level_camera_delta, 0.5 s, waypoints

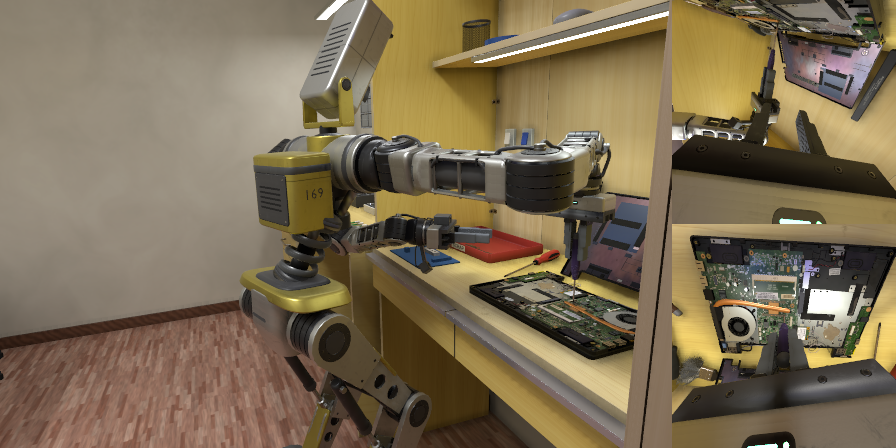R 465 273 837, 0 100 0, -57 0 82, 13. L 323 259 952, 90 0 -43, 43 0 90, 36. Base. Camera 399, -1 22 98, 100 5 0

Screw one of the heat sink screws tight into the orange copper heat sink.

R500503502500638500487 L500501500500500500500 B500500500
